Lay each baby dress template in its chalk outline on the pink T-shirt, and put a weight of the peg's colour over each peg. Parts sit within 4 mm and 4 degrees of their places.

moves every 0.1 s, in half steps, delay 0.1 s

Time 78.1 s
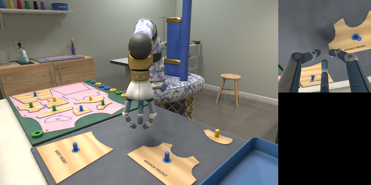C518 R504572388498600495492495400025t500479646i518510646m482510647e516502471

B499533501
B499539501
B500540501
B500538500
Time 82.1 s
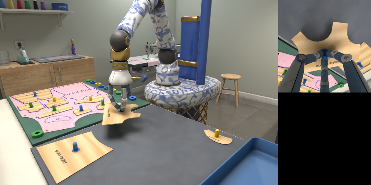C518 R482570427497600496435495425008t500488646i511506646m490506647e522463489

R442498587502524500500
R442498587502524500500
R442500585502526500500
R442500585502526500500
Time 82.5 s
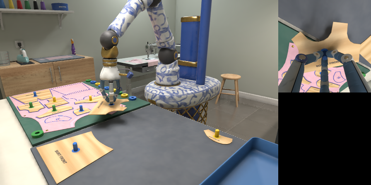C518 R469570447497600497421495439008t500488646i511506646m490506647e519461496

R442500585500526502500
R442498585500524502500
R442498587502524500500
R442500585502526500500
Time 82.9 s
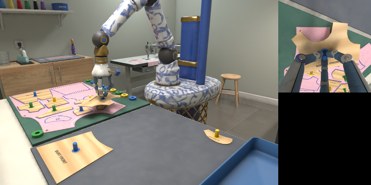C518 R456570466496600497411495455008t500488646i511506646m490506647e516460502

R442500585500526500500
R442498587500526502500
R442498585502526502500m509494495
R442500585502526500500
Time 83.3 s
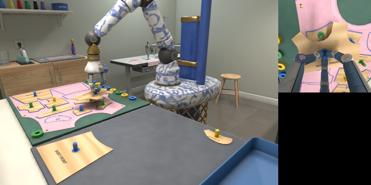C518 R444570485496600498404495473008t500488646i511506646m490506647e510461506

R442500585500524500500
R442500585500524502500
R442498585500526502500
R444500583502524500500
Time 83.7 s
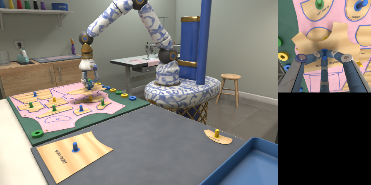C518 R431570504496600499400495492009t500488646i511506646m490506647e502465510

R449508576502522502500
R458516561500518502500
R474524540500512502500
R487526520
